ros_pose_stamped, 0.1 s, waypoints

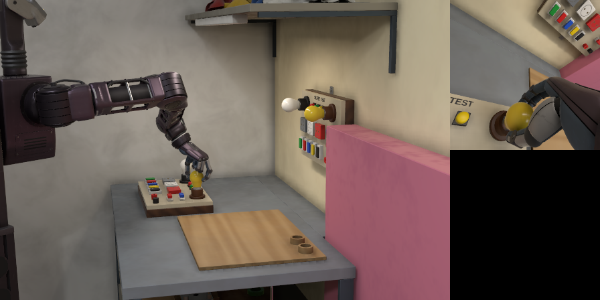R 578 -136 104, -1 5 -100, 48 -87 -4, 38, tips 13 8 104, 20 59 105, 5 58 105, -9 36 47, -18 35 43. Base. Camera -818 -1567 564, 72 67 -18, 68 -73 -2
pose: {position: {x: 0.5782, y: -0.1356, z: 0.1045}, orientation: {x: -0.968, y: -0.250, z: -0.003, w: 0.023}}
gripper: {position: 0.0385}
thumb: {thumb_x: 0.0129, thumb_y: 0.0077, thumb_z: 0.1044}
index: {index_x: 0.0203, index_y: 0.0593, index_z: 0.1052}
middle: {middle_x: 0.0048, middle_y: 0.0584, middle_z: 0.1047}
ring: {ring_x: -0.0086, ring_y: 0.0361, ring_z: 0.0470}
little: {little_x: -0.0183, little_y: 0.0351, little_z: 0.0427}
base: {forward: 0.0000, left: 0.0000, turn_left: 0.000}

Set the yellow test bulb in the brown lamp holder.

pose: {position: {x: 0.5779, y: -0.1322, z: 0.1083}, orientation: {x: -0.925, y: -0.376, z: 0.019, w: 0.041}}
gripper: {position: 0.0516}
thumb: {thumb_x: 0.0128, thumb_y: 0.0005, thumb_z: 0.1044}
index: {index_x: 0.0203, index_y: 0.0694, index_z: 0.1052}
middle: {middle_x: 0.0048, middle_y: 0.0693, middle_z: 0.1049}
ring: {ring_x: -0.0086, ring_y: 0.0357, ring_z: 0.0480}
little: {little_x: -0.0177, little_y: 0.0342, little_z: 0.0436}
base: {forward: 0.0003, left: 0.0002, turn_left: 0.000}
